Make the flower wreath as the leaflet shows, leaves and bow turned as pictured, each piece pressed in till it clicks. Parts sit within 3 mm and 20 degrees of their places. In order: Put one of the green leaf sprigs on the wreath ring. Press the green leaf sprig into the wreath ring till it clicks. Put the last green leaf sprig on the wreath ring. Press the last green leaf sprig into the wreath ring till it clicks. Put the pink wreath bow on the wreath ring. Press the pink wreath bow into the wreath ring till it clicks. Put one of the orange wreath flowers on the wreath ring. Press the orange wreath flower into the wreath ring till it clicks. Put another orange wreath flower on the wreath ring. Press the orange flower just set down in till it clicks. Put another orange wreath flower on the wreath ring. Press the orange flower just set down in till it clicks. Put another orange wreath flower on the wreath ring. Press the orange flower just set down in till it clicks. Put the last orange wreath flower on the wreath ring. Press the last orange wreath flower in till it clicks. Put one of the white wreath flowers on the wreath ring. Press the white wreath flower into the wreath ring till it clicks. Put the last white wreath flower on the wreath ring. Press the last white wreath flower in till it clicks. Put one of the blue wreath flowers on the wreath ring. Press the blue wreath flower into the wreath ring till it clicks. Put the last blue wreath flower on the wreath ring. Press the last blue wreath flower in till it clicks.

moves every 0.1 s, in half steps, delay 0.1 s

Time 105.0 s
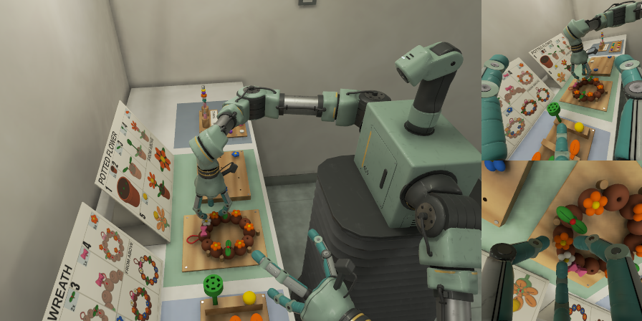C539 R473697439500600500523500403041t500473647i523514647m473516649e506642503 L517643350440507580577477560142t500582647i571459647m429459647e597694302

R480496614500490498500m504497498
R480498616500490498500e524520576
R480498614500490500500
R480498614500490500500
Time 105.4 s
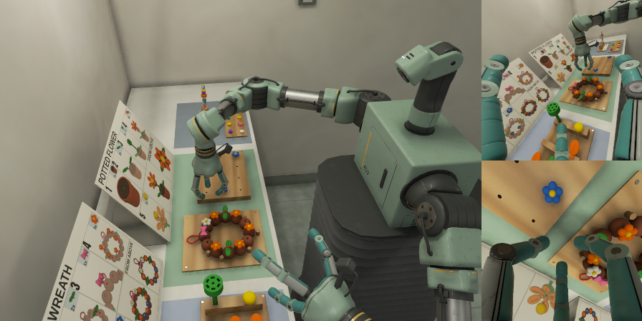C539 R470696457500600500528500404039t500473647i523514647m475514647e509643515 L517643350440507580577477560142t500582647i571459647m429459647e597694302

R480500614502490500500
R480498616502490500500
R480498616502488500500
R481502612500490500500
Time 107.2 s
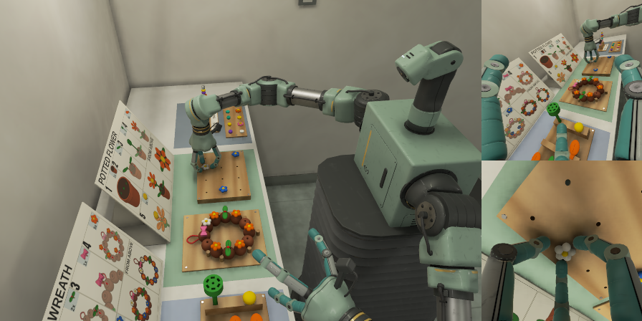C539 R462708499500600500541500409032t500476647i521512647m479512647e521654538 L517643350440507580577477560142t500582647i571459647m429459647e597694303

R504502499t500505500i495497500m506497500
Rt500505500i495497500m506497500
Rt500505500i499500500m501500500
Rt500501500i497499499m504499499
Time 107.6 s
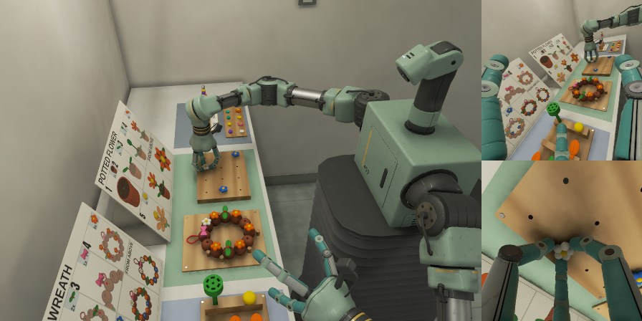C539 R462708499499600500541500409024t500481647i518510648m482510648e521654538 L517643350440507580577477560142t500582647i571459647m429459647e597694303

Rt500504498i493496497m508496496
Rt500504497i491495496m509495496
R502496502i492496496
R502486502
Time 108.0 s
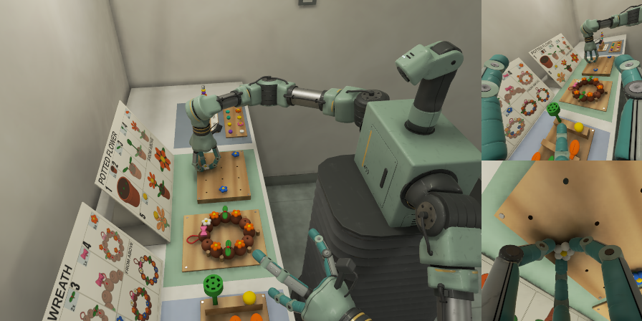C539 R462708499500600500541500409023t500481646i518510647m483509647e521654538 L517643350440507580577477560142t500582647i571459647m429459647e597694303

R502476502m508497497
R502468502
R502458500
R503446496
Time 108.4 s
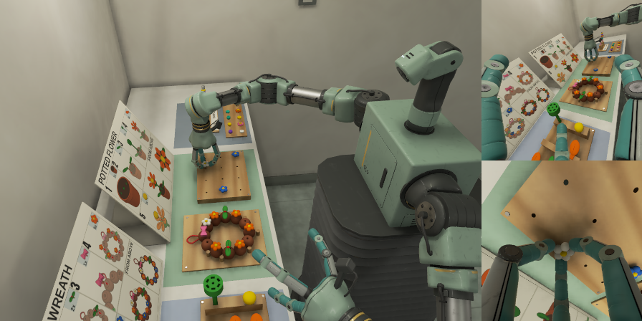C539 R462703499500600500541500409022t500481646i517509647m483509647e521651538 L517643350440507580577477560142t500582647i571459647m429459647e597694303

R505442478500492500500
R506446454500484498500
R509466420500472498500
R512484397500464500500
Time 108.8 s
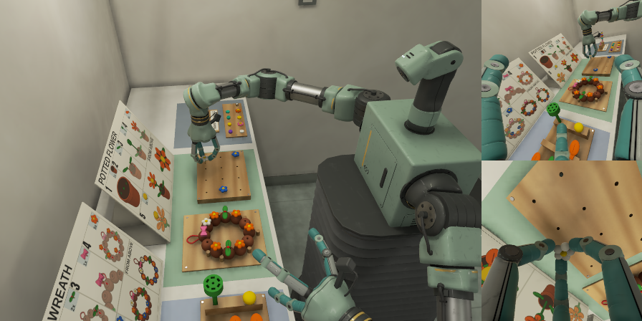C539 R463694494500600500547500412022t500481646i517509646m483509647e520646536 L517643350440507580577477560142t500582647i571459647m429459647e597694303

R514496381500458500500
R515496379500458500500
R515496377500458500500
R515498377500458500500e466516409
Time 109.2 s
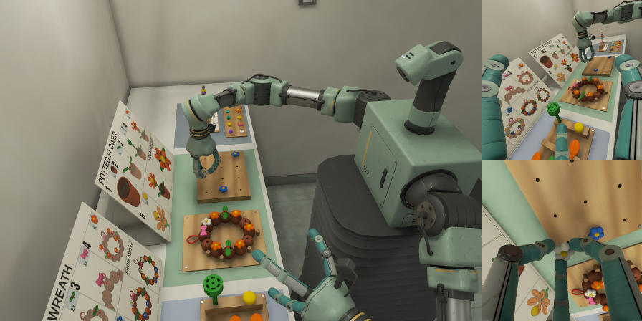C539 R465693471500600500569500427022t500481646i517509646m483509647e513645524 L517643350440507580577477560142t500582647i571459647m429459647e597694303

R515498379498458500500e469514405
R513498379498458500500e473516399
R512496381500458502500e478510396
R515498379500456502500e483510391
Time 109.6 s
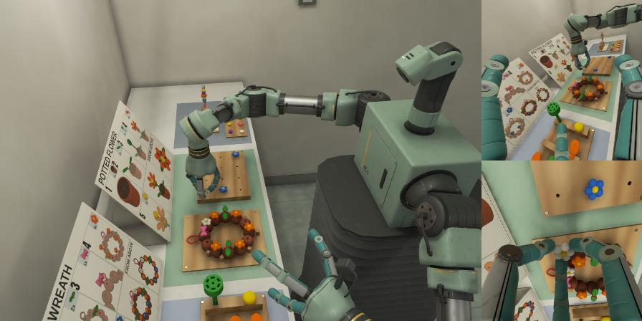C539 R467693448501600500586500449022t500481646i517509646m483509647e507647507 L517643350440507580577477560142t500582647i571459647m429459647e597694302

R515498379500458502500
R514498381498458500500
R513498393498458500500
R512500409500462500500
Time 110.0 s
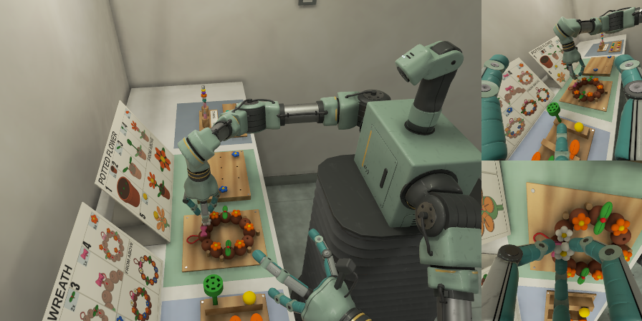C539 R469693425501600500597500475022t500481646i517509646m483509647e505648487 L517643350440507580577477560142t500582647i571459647m429459647e597694303

R509510435500474502500
R508520459
R504516482
R503506496
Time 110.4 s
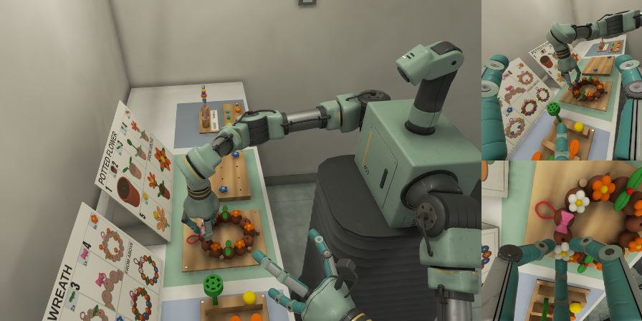C539 R470696413500600501599500490022t500481646i517509646m483509647e506650473 L517643350440507580577477560142t500582647i571459647m429459647e597694303

hold
hold
Rt500504499i493497497m509498496
hold
R504502503
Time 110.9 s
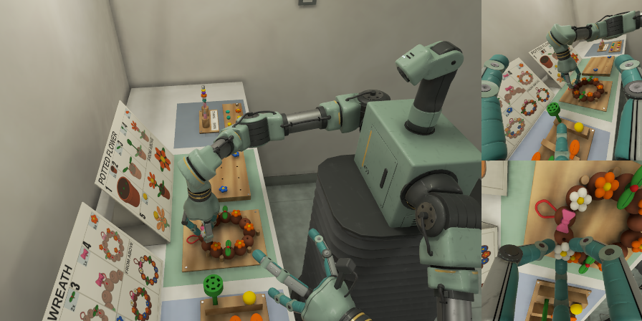C539 R470697412500600500599500490022t500481646i518510647m483509647e506651472 L517643350440507580577477560142t500582647i571459647m429459647e597694303

R504506501
R506510501
R504510501
R504508503
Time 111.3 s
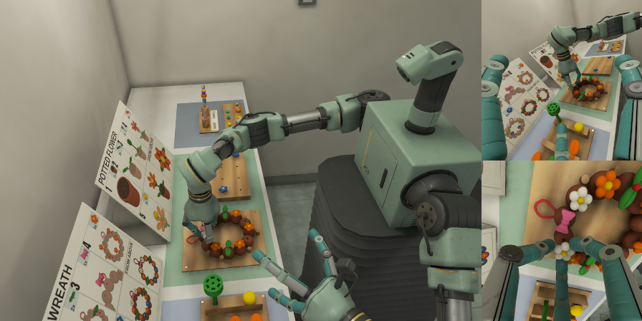C539 R470698412500600500599500489022t500481646i518509647m484509647e506652472 L517643350440507580577477560142t500582647i571459647m429459647e597694303

R502508502
R504506503
R504508503
R502508502
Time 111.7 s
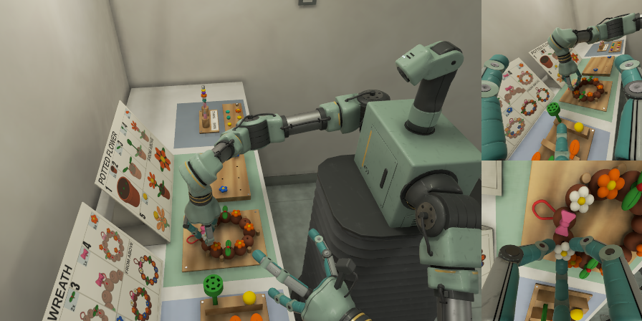C539 R471700412500600500599500489022t500481646i518509647m484509647e506653472 L517643350440507580577477560142t500582647i571459647m429459647e597694303

R502510502i492497497m507496497
hold
hold
hold
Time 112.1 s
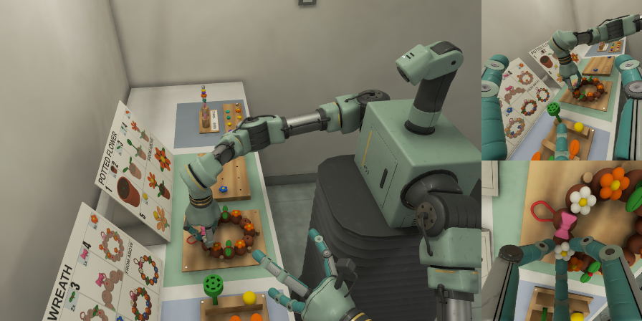C539 R471702412500600500599500489022t500481646i518510647m483509647e506655472 L517643350440507580577477560142t500582647i571459647m429459647e597694303

Rt500503499i494498498m506498498
R502494502t500501499i498499499m502499499
R502486502t500499500i501500500m499500500
R502478502t500498500i502501500m498501500
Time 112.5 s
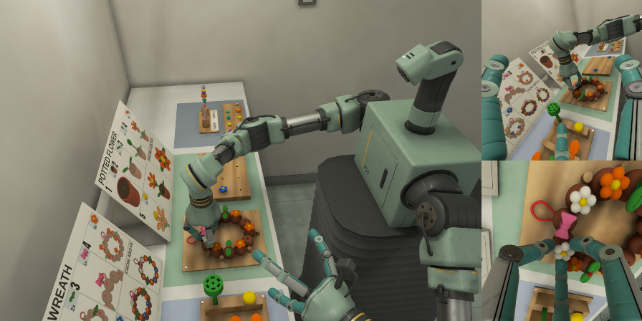C539 R471702412500600500599500489023t500481646i518510647m483509647e506655472 L517643350440507580577477560142t500582647i571459647m429459647e597694303

R501476504t500497500i503502500m497502500
R501478508t500496500i504502500m497502500
R497484524t500494500i504503500m495503500
R491490535m496503500
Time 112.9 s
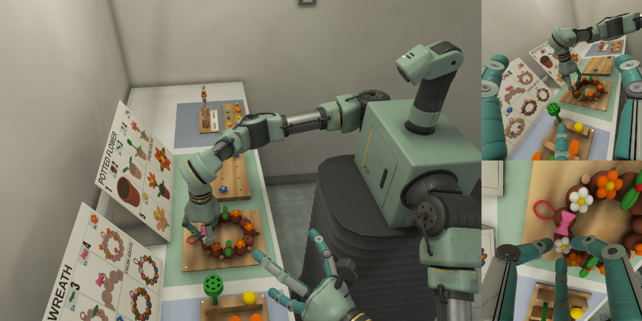C539 R470699413500600500599500490030t500478646i521511647m480511647e506652473 L517643350440507580577477560142t500582647i571459647m429459647e597694303

R491500535
R495508524
R500514512
R501518506
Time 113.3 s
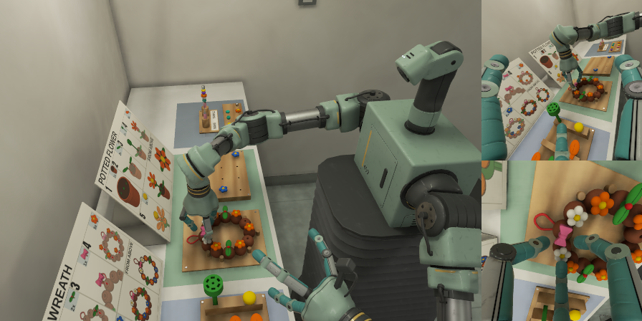C539 R469699418500600500599500489038t500473646i524513647m476513647e505653477 L517643350440507580577477560142t500582647i571459647m429459647e597694303

R502520502
R501526504
R501526506
R499520506
